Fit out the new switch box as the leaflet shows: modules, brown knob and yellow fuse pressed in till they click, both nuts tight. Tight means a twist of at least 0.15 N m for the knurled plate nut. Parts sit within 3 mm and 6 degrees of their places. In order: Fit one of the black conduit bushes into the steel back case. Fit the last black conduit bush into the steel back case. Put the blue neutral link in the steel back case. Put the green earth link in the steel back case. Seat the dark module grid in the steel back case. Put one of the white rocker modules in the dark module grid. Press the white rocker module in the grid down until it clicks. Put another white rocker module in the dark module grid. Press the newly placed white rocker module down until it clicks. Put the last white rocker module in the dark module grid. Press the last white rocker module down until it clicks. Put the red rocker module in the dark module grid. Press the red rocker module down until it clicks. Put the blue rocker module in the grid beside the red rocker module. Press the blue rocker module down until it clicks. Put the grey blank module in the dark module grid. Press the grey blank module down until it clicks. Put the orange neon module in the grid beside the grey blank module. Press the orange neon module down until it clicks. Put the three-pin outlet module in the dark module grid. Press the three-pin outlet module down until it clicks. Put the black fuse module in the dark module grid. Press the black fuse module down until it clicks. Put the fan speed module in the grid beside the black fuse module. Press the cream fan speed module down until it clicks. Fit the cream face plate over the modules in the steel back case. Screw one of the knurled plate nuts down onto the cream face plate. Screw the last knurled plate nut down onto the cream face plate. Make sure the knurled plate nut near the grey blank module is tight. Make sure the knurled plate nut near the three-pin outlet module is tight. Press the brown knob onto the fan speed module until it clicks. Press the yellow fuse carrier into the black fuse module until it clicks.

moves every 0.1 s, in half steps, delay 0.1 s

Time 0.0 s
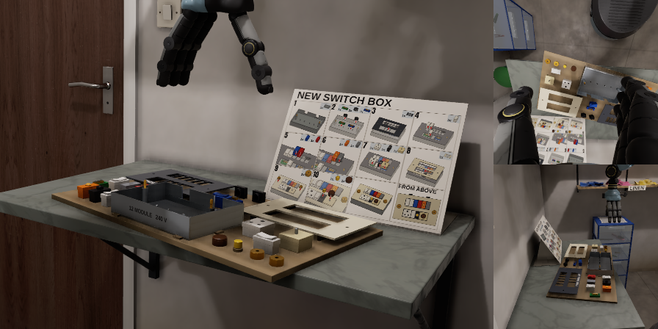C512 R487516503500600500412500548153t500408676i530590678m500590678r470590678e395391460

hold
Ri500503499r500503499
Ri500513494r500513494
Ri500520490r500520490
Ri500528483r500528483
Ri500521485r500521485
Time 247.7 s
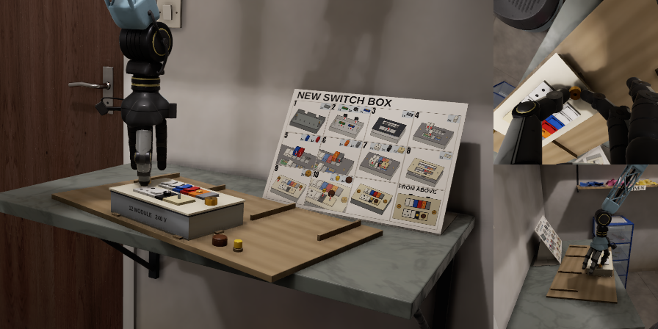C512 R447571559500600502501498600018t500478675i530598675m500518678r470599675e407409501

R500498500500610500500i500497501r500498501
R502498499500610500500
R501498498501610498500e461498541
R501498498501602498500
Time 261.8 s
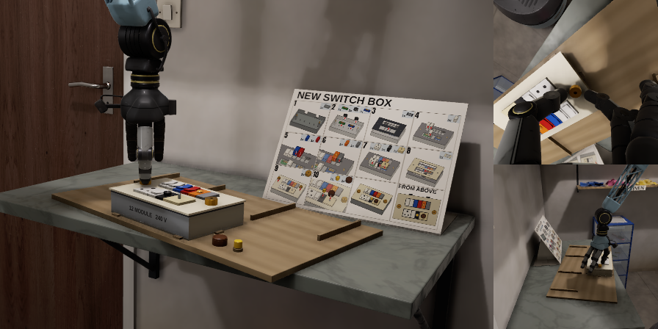C512 R447570559500600502474498597030t500473675i530617663m500525678r470617663e408409499

R501500498500396500500
R500500500500396500500t500499501i500503498r500503497
R500500500498396501500
R500500500498396499500
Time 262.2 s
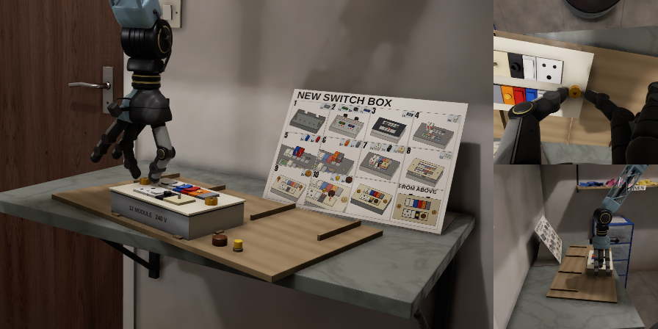C512 R447570559499600501414499550031t500472676i530625657m500526678r470624658e417413490

R498500499500398500500r500501499
R498502499500400500500
R501502498499400502500e542532462
R500504500500400500500
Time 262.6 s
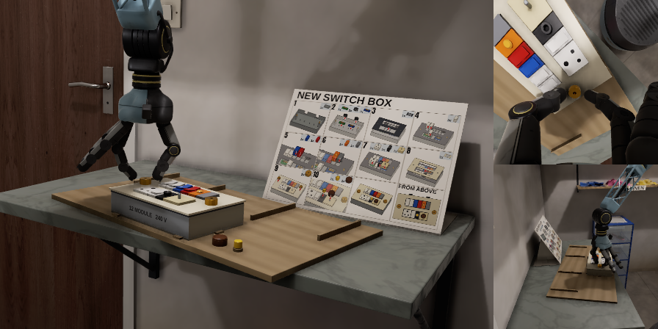C512 R447570559499600499403499478031t500471676i530624657m500526678r470625657e425417482

R501506498500400500500
R498508499498402499500
R502506501498404499500e533536472
R500504500500428500500
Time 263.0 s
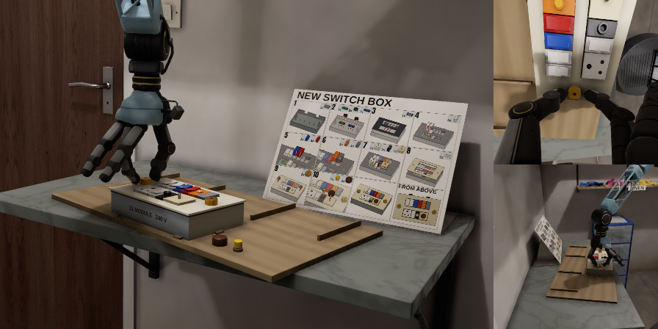C512 R447571558500600498443498418031t500471676i530624657m500526678r470625657e432424476

R500502500500466500500
hold
hold
Rt500501500m500499500
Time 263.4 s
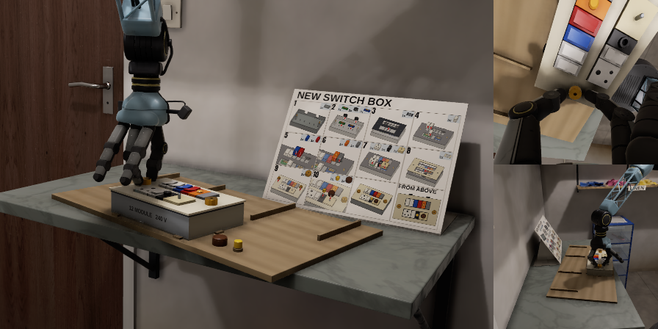C512 R447572559500600498464498407031t500471676i530624657m500526678r470625657e436428473

R501500498500502500500t500505500m500495500
R500500500500504500500t500506500m500494500
R500500500500504500500t500506500m500494500
R500498500500512500500t500503500m500494500
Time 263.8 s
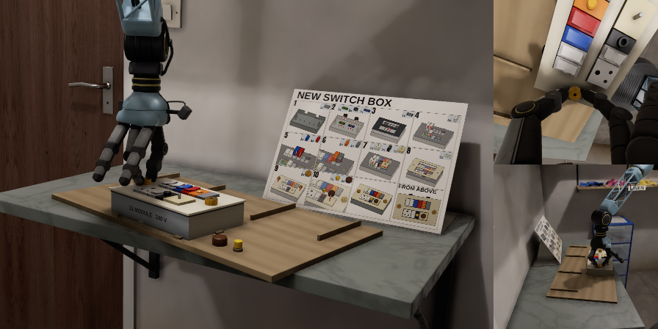C512 R447572559500600498462498407023t500475676i530624657m500521678r470625657e435428473

R498500499500542500500t500503499m500497499
R498500499502576501500t500507497i500498502m500492496r500496504
R498500499502594501500t500511496i500494505m500486494r500493506
R500500500500600500500t500512495i500491508m500484493r500493506
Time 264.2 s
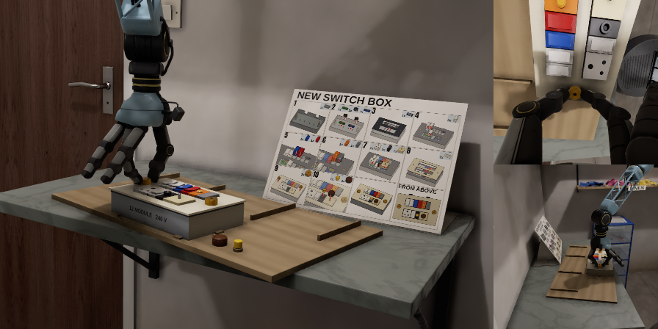C512 R447572559499600499430499428019t500477676i530623658m500519678r470623658e433425476

R500498500500600500500t500513496i500492507m500484494r500492506
R500498500500600500500t500512496i500492506r500492506e469474528
R498498499500600500500i500492505r500492506
R500498500500600500500i500495504m500484494r500492505
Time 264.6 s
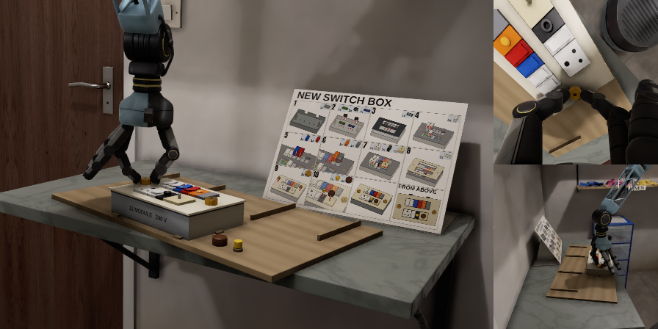C512 R447572559499600500400499494018t500478676i530611668m500518678r470613666e426419482

R498498499500600500500r500492505
R498498499502602501500i500502499r500492505
R500498500502604501500r500492505
R500498500500604500500
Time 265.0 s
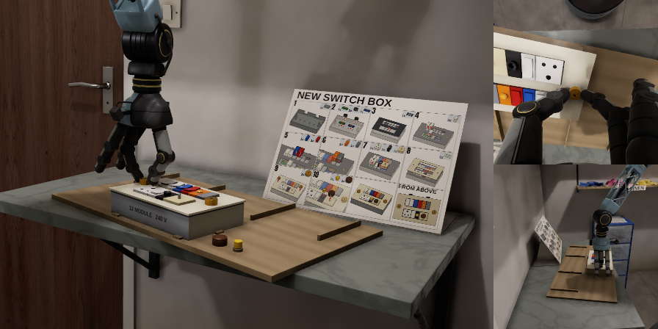C512 R447572559499600502423498563018t500478676i530609670m500518678r470604672e418414490

R500498500500604500500
R500498500500604500500
R500498500500606500500
R500498500500608500500
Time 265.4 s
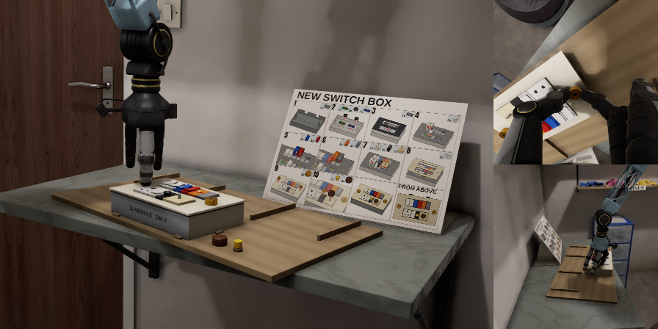C512 R447572559500600502489498599018t500478676i530607671m500519678r470599675e410410498

R500498500501608498500
R500498500501608498500
R500498500500610500500
R500498500500610500500
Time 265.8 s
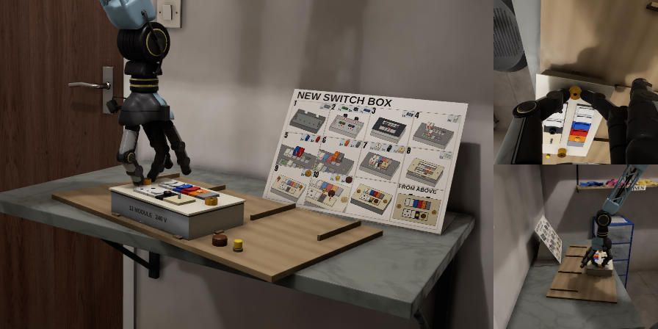C512 R447572559502600502571497570018t500478676i530607671m500518678r470599675e399408510

R500498500500604500500e463498539
R500498500501570498500
hold
R500498500500504500500
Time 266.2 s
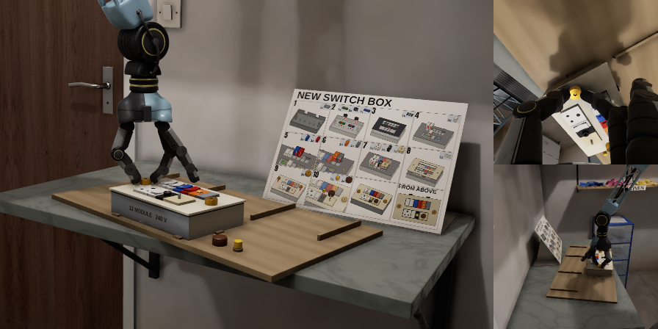C512 R447572559503600500597497526018t500478676i530607671m500518678r470599675e394408516

hold
Rt500509497i500501499m500486495
Rt500503499m500495498
R500498500500498500500t500499500i500501500m500501500
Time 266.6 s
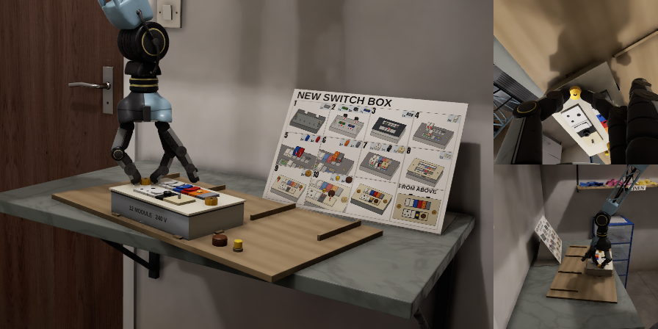C512 R447572559503600500597497526018t500478676i530605672m500519678r470599675e394408516

R500496500
R500496500500496500500t500499500
R500496500500462500500m500501500
R500498500500422500500t500497500i500499501m500503500
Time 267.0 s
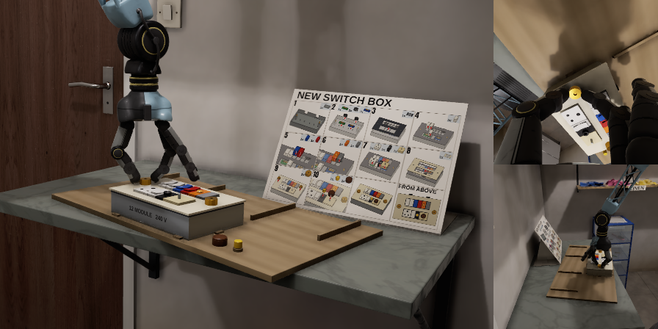C512 R447571559503600501593497536021t500476676i530606671m500520678r470599675e394408514

R501498498500398500500t500495500i500505497m500506500r500507496
R499496498498394499500i500511492m500505500r500514491
R498494499498394499500t500498500i500513490r500514491
R499494502500394500500r500514490
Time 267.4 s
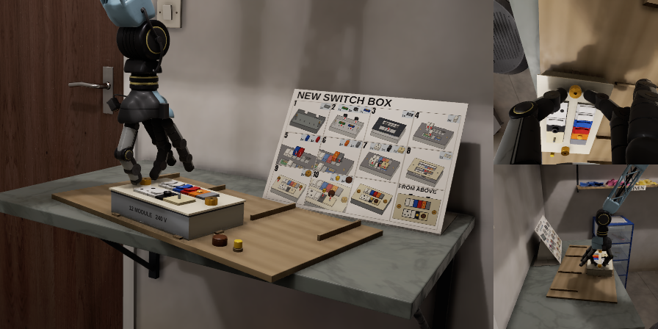C512 R447570559502600501551497586030t500472676i530613667m500525678r470608670e400407508

R500498500499394502500i500509493r500513490
R500500500499396502500i500509492r500510492
R500500500499396502500i500505496r500506495
R500500500500394500500i500503497
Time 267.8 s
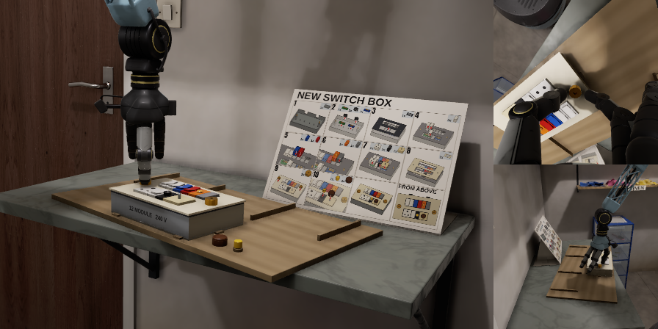C512 R447570559500600502476498597031t500472676i530622659m500526678r470623659e408409499

R501500498500394500500r500501499
R498500499500396500500i500501499r500501499
R500500500500396500500i500501499e544524457
R500500500500398500500
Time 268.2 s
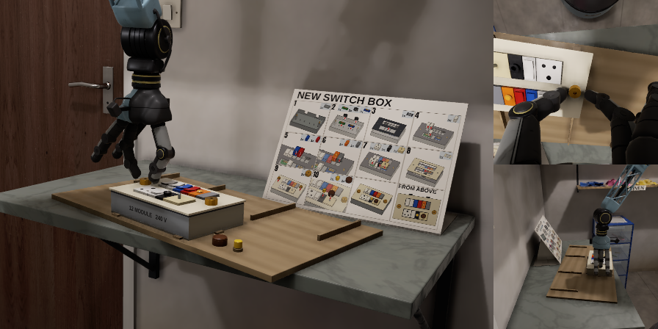C512 R447570559499600501414499552031t500472676i530624657m500526678r470624657e417412490

R501502498498400499500
R500502500498400499500
R498502499499400502500
R501504498499400502500
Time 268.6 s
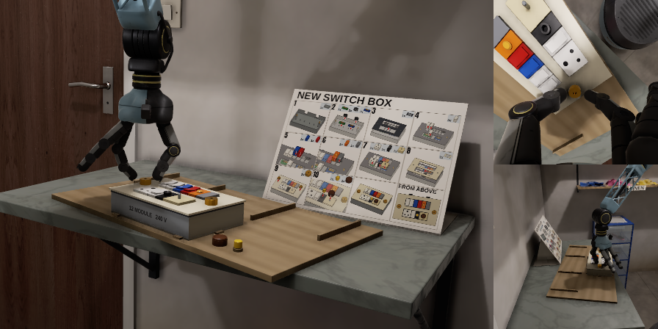C512 R447570559499600499402499480031t500472676i530624657m500526678r470625657e425418482

R501506498500400500500
R499508502500400500500e534536470
R500506500500402500500e534536470
R500506500500426500500
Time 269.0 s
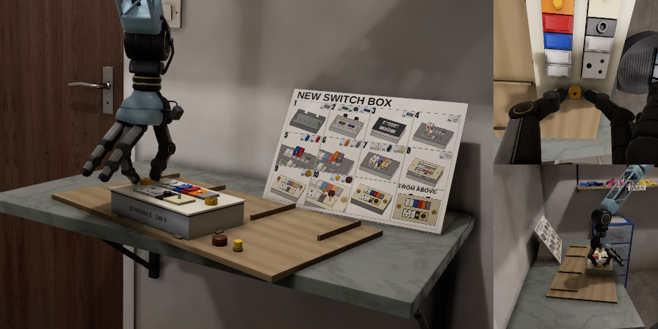C512 R447571559499600498442498419031t500472676i530624657m500526678r470625657e432424476

R500502500500464500500
hold
hold
hold
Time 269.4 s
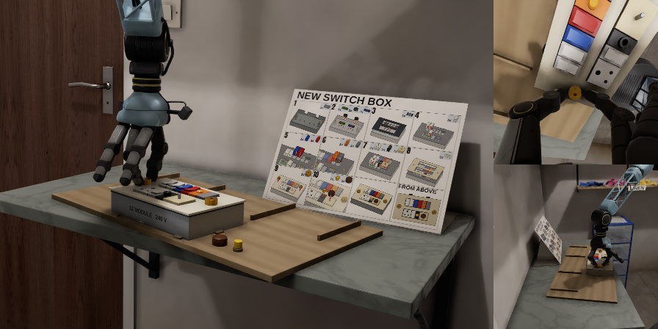C512 R447572559500600498464498407031t500472676i530624657m500526678r470625657e436428473

Rt500504500m500496500
Rt500506500m500495500
R500500500500504500500m500495500
R500500500500512500500t500506500m500495500
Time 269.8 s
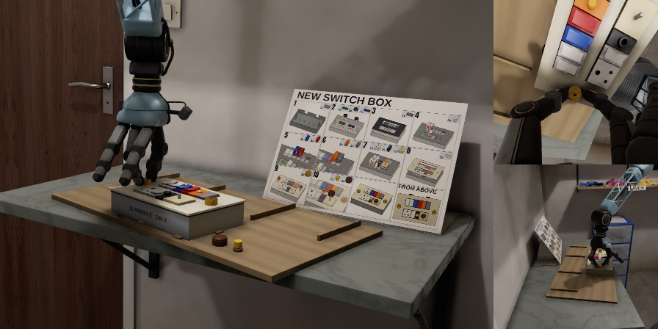C512 R447572559500600498463498407024t500475676i530624657m500522678r470625657e436428473

R498500499500544500500t500500499m500495500
R498500499500578500500t500503499m500497499
R498500499500596500500t500507497i500495504m500491496r500496503e473474528
R500500500500600500500t500513496i500493506m500485494r500493506
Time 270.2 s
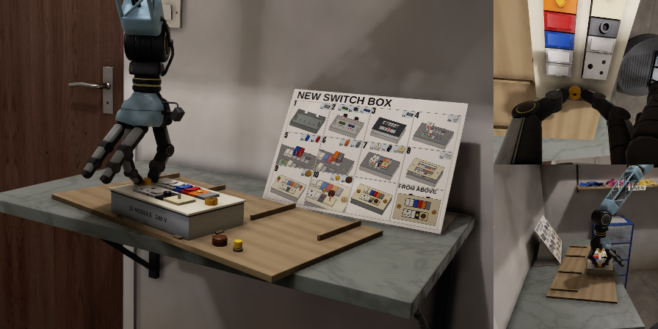C512 R447572559499600499430498429020t500476676i530624657m500519678r470624657e433425476

R500500500500600500500t500513495i500492506m500484493r500493506
R500500500500600500500i500492506r500492506
R500500500500600500500t500512496i500492506r500492506
R498498499500600500500i500492505m500484494r500492506
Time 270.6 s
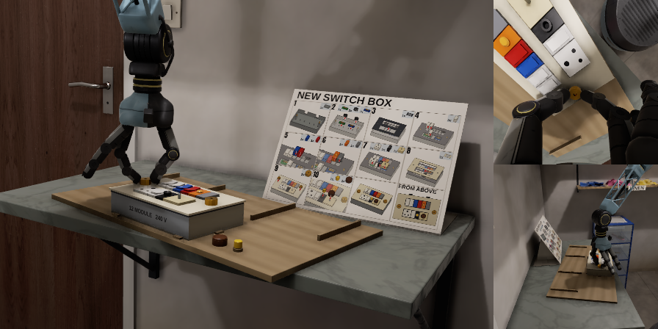C512 R447572559498600500400498504018t500478675i530614665m500519677r470614665e424418484

R498498499500600500500i500492505r500492505
R498498499500602500500i500492505r500492505
R498500499500602500500i500492505r500493504
R500498500500604500500i500492505r500492504e465482535
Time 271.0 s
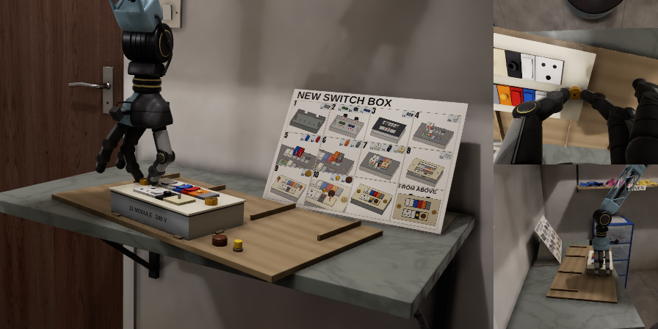C512 R447572559499600501423498564018t500478676i530605671m500518678r470606671e418414490

R500498500500604500500i500491504
R500500500502604501500r500494503
R498498499501604498500i500496502r500494502
R498498499501606498500
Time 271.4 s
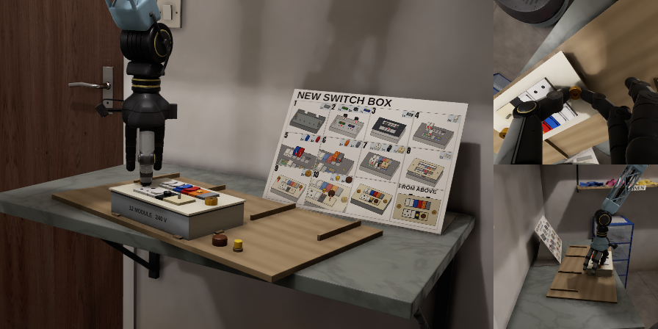C512 R447572559500600502489498599018t500478676i530595676m500519678r470598675e411410498

R500500500500610500500
R500500500502610501500
R500500500500610500500
R500500500500610500500
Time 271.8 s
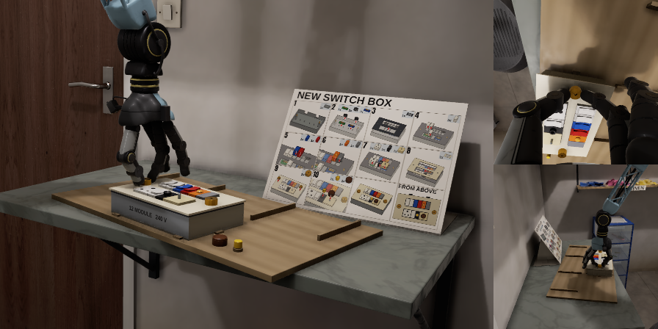C512 R447572559502600502564497577017t500478676i530595676m500519678r470594676e401408507

R500500500501604498500
R500498500501568498500
R500498500501528498500
R500500500500504500500
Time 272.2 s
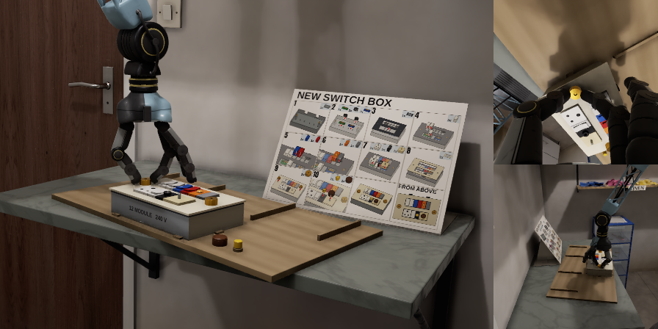C512 R447572559503600501597497525017t500478676i530595676m500519678r470594676e393408516

hold
Rt500509497m500486495
Rt500503499m500495498
R500498500500498500500t500499500m500501500
hold
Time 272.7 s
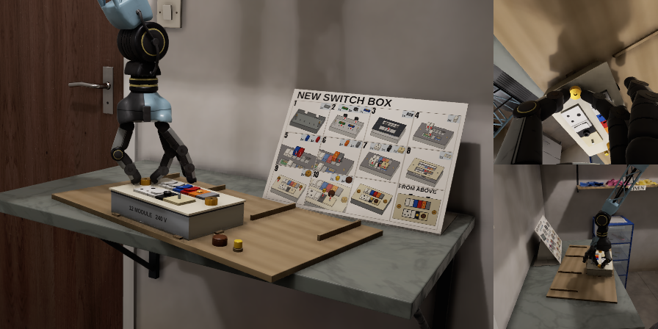C512 R447572559503600500597497526018t500478676i530595676m500519678r470594676e393408516

R500496500500496500500t500499500
R500496500500464500500t500499500m500501500
R500496500500422500500t500497500i500504498m500503500r500504498
R501496498498400499500t500496500i500511494m500505500r500512495
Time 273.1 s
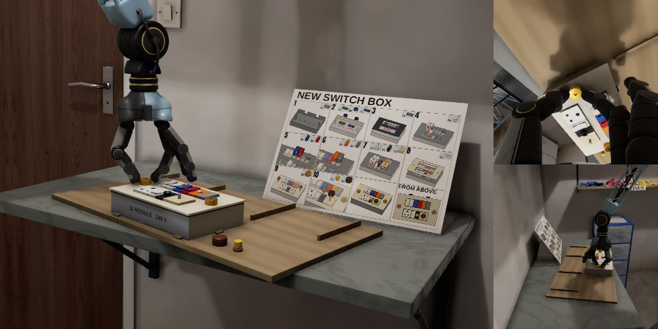C512 R447571559503600501590497543022t500476676i530595676m500521678r470594676e396408513

R500496500498394499500i500517491r500519490
R499496502500394500500i500519488m500503500r500516490
R500496500499394502500i500516489r500516489e547506445
R501496498499394502500t500499500i500511491r500512491
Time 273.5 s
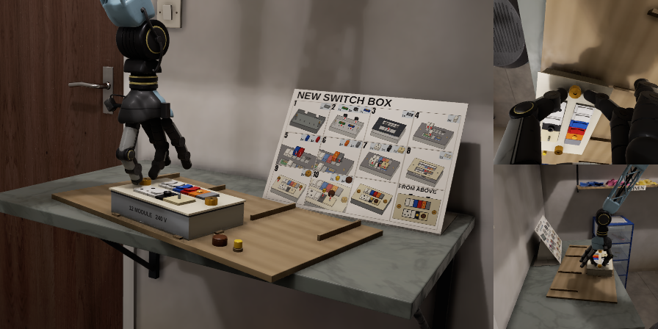C512 R447570559502600502543497590029t500473676i530611668m500525678r470611667e401408506

R500498500500394500500i500508494r500509493
R500500500500396500500r500505496
R500500500499396502500i500504496
R500500500499394502500
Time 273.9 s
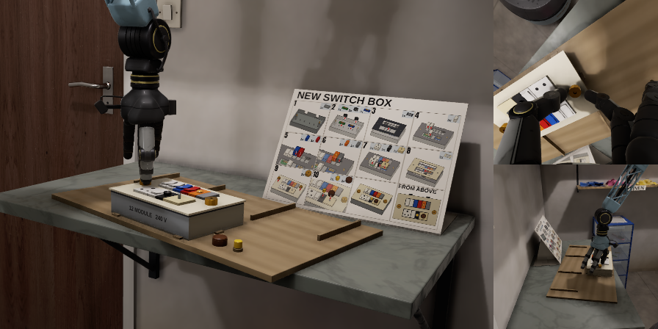C512 R447570559501600502466498594031t500472676i530622659m500526678r470624658e411410496

R500500500500394500500
R498500499500396500500
R498500499498398499500
R501502498500400500500
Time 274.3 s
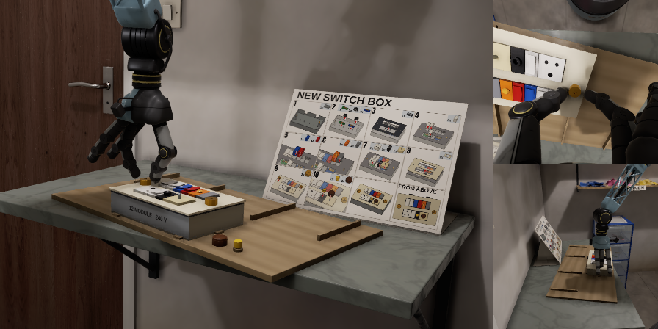C512 R447570559499600501406498535031t500472676i530625657m500526678r470625657e421415486

R500502500500400500500
R501504498500400500500
R500506500498400499500
R500508500498400499500e539536468
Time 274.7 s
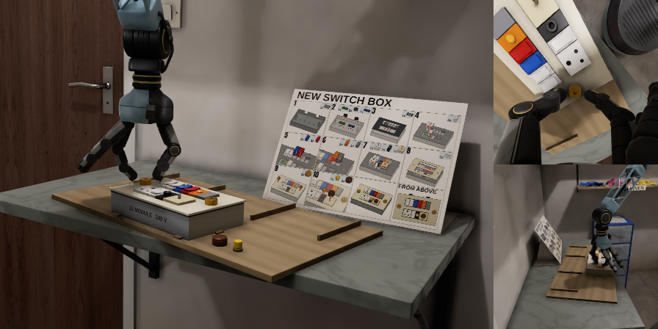C512 R447570559499600500404499471031t500472676i530625657m500526678r470625657e427419480

R500506500500400500500
R501506498500402500500
R500504500500426500500
R498502501500464500500
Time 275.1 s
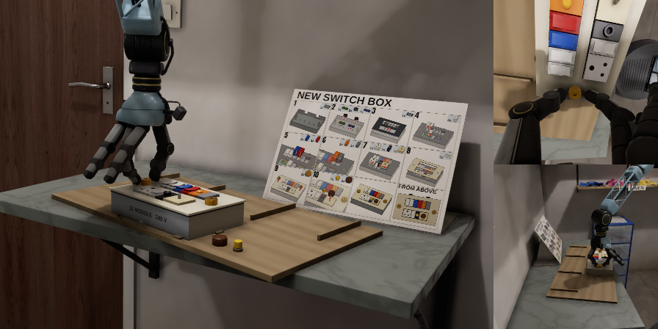C512 R447571558500600498449498414031t500472676i530625657m500526678r470625657e434426474

hold
R500500500500500500500
hold
hold
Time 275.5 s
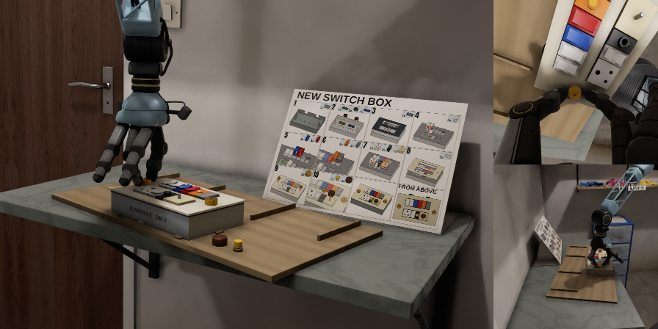C512 R447572559500600498464498407031t500472676i530625657m500526678r470625657e436428473

Rt500504500m500496500
R498500499500502500500t500505500m500495500
R498500499500504500500t500505500m500495500
R500500500500512500500t500505500m500495500
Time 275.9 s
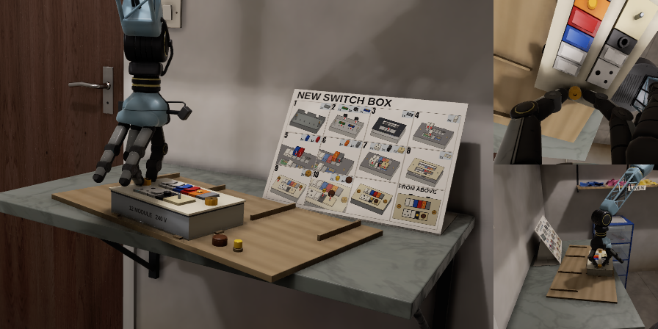C512 R447572559500600498463498407024t500475676i530625657m500522678r470625657e436428473

R500500500500544500500t500500499m500495500
R500500500500578500500t500502499m500497499
R498500499500596500500t500506497i500495504m500491496r500497502
R500500500500598500500t500511497i500493506m500486494r500493506e475476528
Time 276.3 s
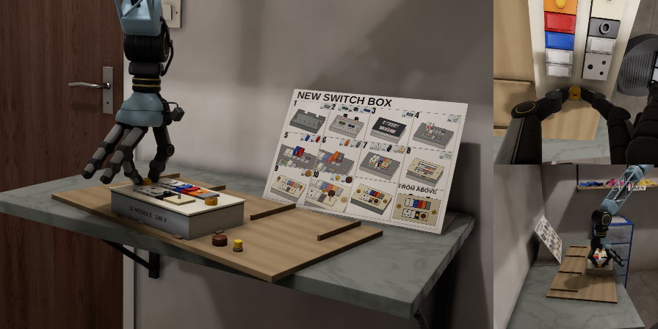C512 R447572559500600499430499429020t500476676i530624657m500519678r470624657e433425476

R500500500500600500500t500512496i500492506m500484493r500493506
R500500500500600500500i500492506r500492506
R500500500502600501500i500492506r500492506
R500498500502600501500i500492505r500492506
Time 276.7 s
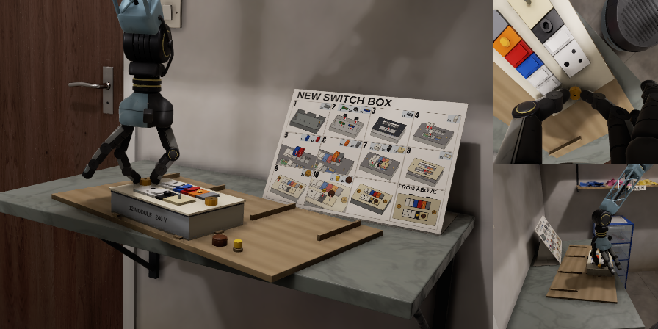C512 R447572559499600500400499494018t500478675i530615664m500518677r470615665e426419482

R500500500500600500500i500492505m500484494r500492505
R499500502500602500500i500492505r500492505
R500500500500604500500i500492505
R500498500502604501500i500492504r500494503
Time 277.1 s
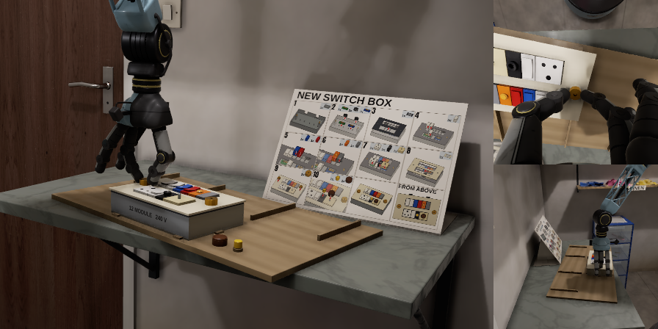C512 R447572559499600501423499564018t500478675i530605671m500518677r470606671e419414490

R500500500500604500500i500492504
R500500500500604500500i500493504r500495503
R500500500500604500500r500495502
R500500500500606500500
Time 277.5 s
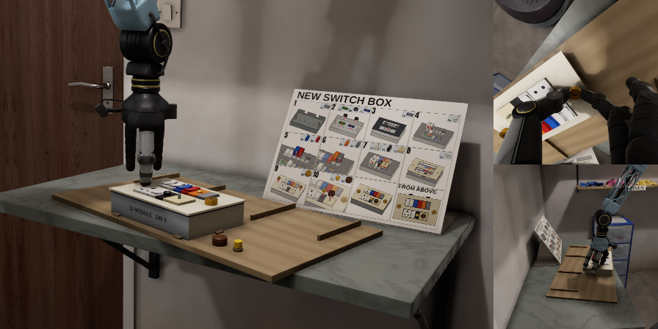C512 R447572559500600502489498599018t500478675i530596675m500519678r470600674e410410499

R500500500501610498500
R500500500501610498500r500498501
R500500500502610499500
R501500498502610501500
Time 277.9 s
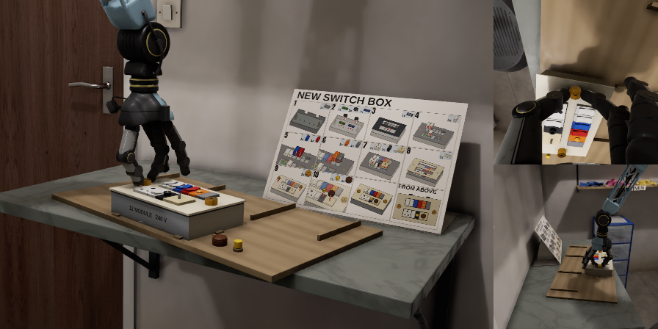C512 R447572559502600502563497577018t500478675i530595677m500519678r470596676e401408508

R501500498500606500500e463500539
R500500500500570500500
R499502502500528500500t500509497m500488495
Rt500504499i500504498m500494498r500503498
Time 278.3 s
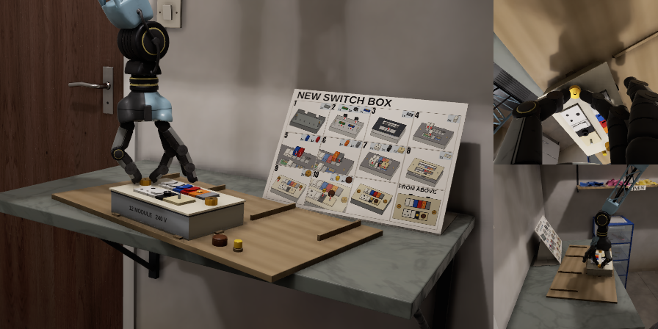C512 R448571559503600501597497525015t500479675i530595677m500517677r470595676e394408515

Rt500503500i500509495m500496499r500509496
Rm500497499
R500502500t500501500i500501500m500498500r500501500
Rt500500499i500493504m500499500r500493503
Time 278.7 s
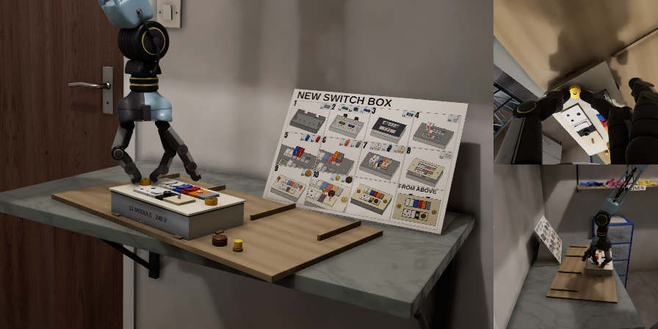C512 R448571559503600501597497525016t500478676i530602673m500517677r470603673e394408515

R500502500498496499500m500500499
Rt500499499i500495502m500500499r500495502
R500500500500498500500t500499500m500501500
R500498500t500497500m500503500
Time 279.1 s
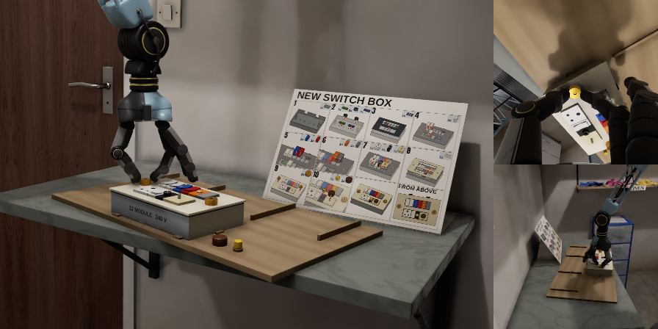C512 R448571559503600500596497527018t500477675i530595677m500518677r470596676e393408516

R498492499500502500500t500493500i500509496m500509500r500508496
R498484499t500491501i500519490m500510501r500517491
R500472500500500500500t500494501i500522486r500517490
R502466501i500517488r500516489
